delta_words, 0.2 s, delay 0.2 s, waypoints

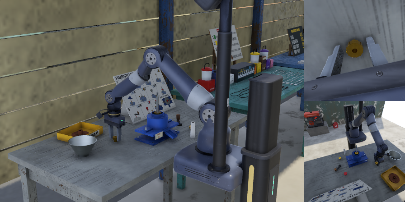R -195 793 1944, 0 100 0, -75 0 67, 45. Base. Camera 817, 0 29 96, 100 1 0

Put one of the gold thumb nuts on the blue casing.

R right 1 up 1 tipaway 0 close 44 B500500500
